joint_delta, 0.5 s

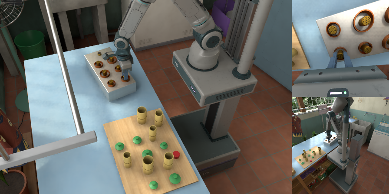R joints 3 30 -11 125 13 26 -25, 453 -86 902, -1 1 -100, 0 -100 -1, 21. Torso joints 567. Base. Camera 712 947 1896, -23 -63 -74, -94 34 0

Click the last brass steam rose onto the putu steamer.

R499498499500499502501514 B500500500
